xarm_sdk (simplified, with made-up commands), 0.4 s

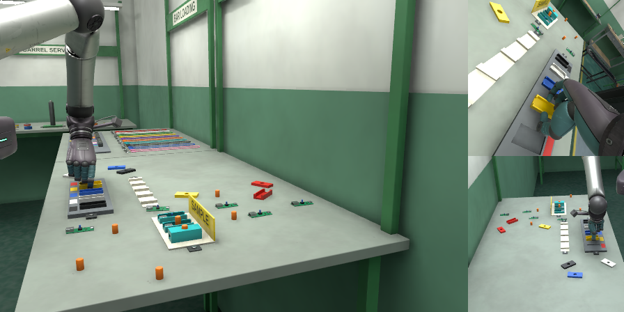R 177 413 13, -8 8 -99, 41 -90 -10, 13, tips 17 27 107, 18 66 108, 6 45 62, -10 43 56, -22 41 51. Base. Camera 644 -627 302, -5 98 -19, 100 5 -1
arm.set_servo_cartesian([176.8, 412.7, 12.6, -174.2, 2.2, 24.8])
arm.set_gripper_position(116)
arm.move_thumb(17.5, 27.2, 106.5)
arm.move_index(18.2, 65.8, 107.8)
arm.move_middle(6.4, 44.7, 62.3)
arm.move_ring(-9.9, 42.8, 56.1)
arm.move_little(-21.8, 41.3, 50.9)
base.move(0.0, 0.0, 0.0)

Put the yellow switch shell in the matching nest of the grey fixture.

arm.set_servo_cartesian([177.4, 410.1, 9.8, -175.3, -0.4, 25.1])
arm.set_gripper_position(0)
arm.move_thumb(18.1, 34.2, 104.1)
arm.move_index(19.3, 57.9, 104.0)
arm.move_middle(6.4, 44.8, 62.2)
arm.move_ring(-10.1, 42.2, 55.9)
arm.move_little(-21.1, 40.5, 51.6)
base.move(0.0, 0.2, 0.0)
